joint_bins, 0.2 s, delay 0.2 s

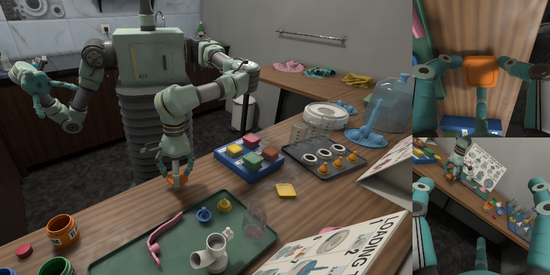R joints -9 26 80 142 -96 108 -147, 261 -350 244, 80 60 -7, 60 -80 6, 142, tips 0 -82 147, 71 41 147, -71 41 147. L joints 87 16 -91 85 -128 101 -87, 553 27 52, 10 -3 -99, -57 -82 -3, 58, tips 0 36 146, 33 -20 146, -31 -17 146. Torso joints 317. Base. Camera 1102 -11 528, -83 20 -52, 23 97 1

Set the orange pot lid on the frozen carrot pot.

128 128 128 127 128 128 127 255 128 128 128 128 128 128 128 128 128 130 156 129 160 112 126 133 78 128 128 128 128 128 128 128 128 128 128 128 128 128
